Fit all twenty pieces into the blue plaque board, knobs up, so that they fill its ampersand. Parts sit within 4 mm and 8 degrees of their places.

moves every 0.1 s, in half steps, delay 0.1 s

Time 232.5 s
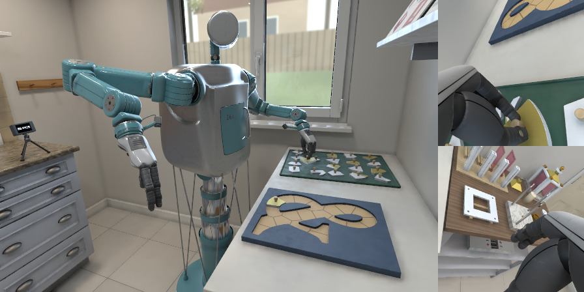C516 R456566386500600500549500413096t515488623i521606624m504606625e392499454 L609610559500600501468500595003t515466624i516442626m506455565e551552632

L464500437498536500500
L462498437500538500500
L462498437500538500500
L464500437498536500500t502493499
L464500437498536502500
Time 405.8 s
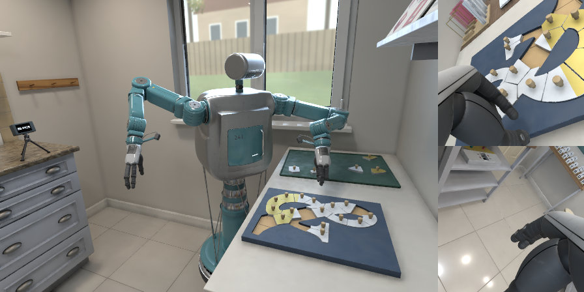C516 R413600487498600505494504400096t515488623i521606624m504606625e404517572 L600611490500600500515500599009t515470624i515436625m507456574e648563572

L574502566502538499500
L574502566502538499500
L574500566500538500500
L572500567500538500500
L572500567503538501500
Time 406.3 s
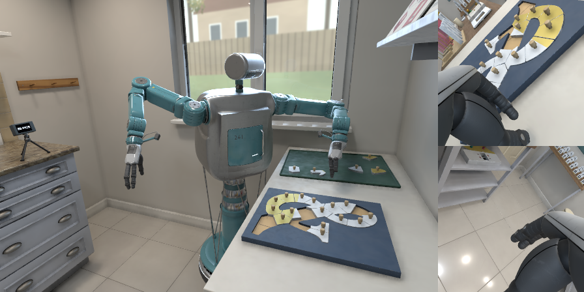C516 R413600487498600505494504400096t515488623i521606624m504606625e404517572 L620611507500600499547500588009t515470624i515436625m507456574e653556596

L572500567503540501500
L572500567500540500500
L572500567500538500500
L572502567502538499500
L574502566502538499500
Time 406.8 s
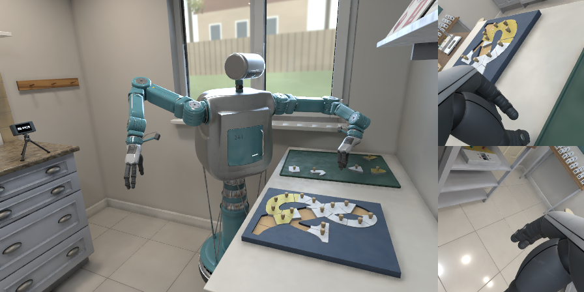C516 R413600487498600505494504400096t515488623i521606624m504606625e404517572 L640611526500600500575500567009t515470624i515436625m507456574e653553609

L574500566500538500500
L572500567500540500500
L571504565502538499500
L570506563502536499500e504498485
L562508555502532499500
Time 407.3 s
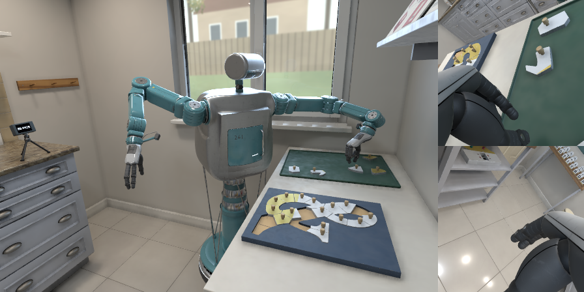C516 R413600487498600505494504400096t515488623i521606624m504606625e404517572 L660611544499600499593501537009t515470624i515436625m507456574e652552611

L549510544501526497500
L531510527502518496500
L516506513502510499500
L508504504502504499500
hold
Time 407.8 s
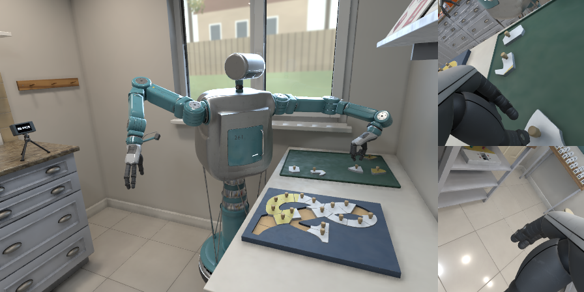C516 R413600487498600505494504400096t515488623i521606624m504606625e405517572 L671613554500600500599500517009t515470624i515436625m507456574e653553607

hold
hold
L497514499
L496526501
L497532502
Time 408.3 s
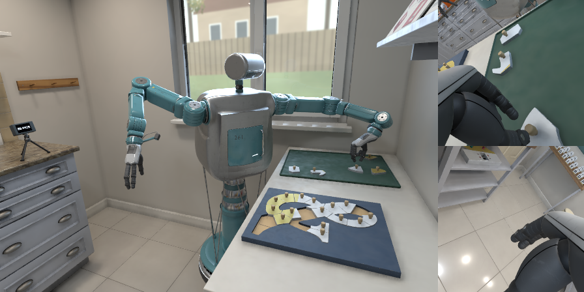C516 R413600487498600505494504400096t515488623i521606624m504606625e405517572 L671615554500600500599500517009t515470624i515436625m506456574e653553607

L498532501
L500526500
L500520500t500497500i500502500
L500512500t500495500i500504500
hold
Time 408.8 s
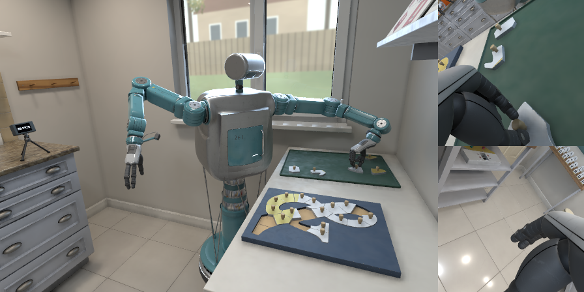C516 R413600487498600505494504400096t515488623i521606624m504606625e405517572 L671622554500600500599500517007t515468624i515437625m506456574e653555606

L500502500t500495500i500504500
Lt501500500
Lt501497499i501503499m500500499
Lt501494498i501506498m500500497
Lt500493498i501505498
L500498500t500493498i501506498m500500497
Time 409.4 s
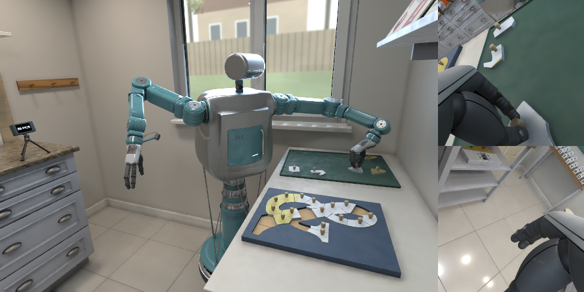C516 R413600487498600505494504400096t515488623i521606624m504606625e405517572 L671622554500600500599500517002t515465624i516440625m507456573e653556606

L500490500m500500497
L500480500m500500497
L499466498m500500497
L498456497500498500500
L495456489500490500500m500500497
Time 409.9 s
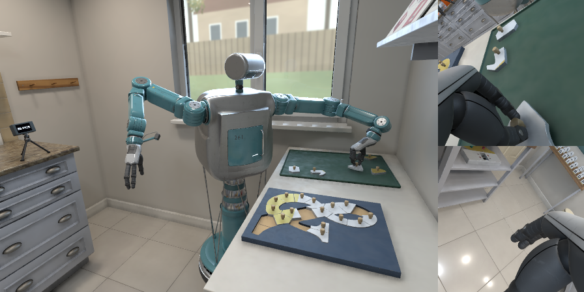C516 R413600487498600505494504400096t515488623i521606624m504606625e405517572 L670618554500600500599500517002t515465624i516441625m507456568e653554607

L491462480500482500500
L485474467500474500500
L479486459500468500500
L478496454498466501500
L477500453498464501500
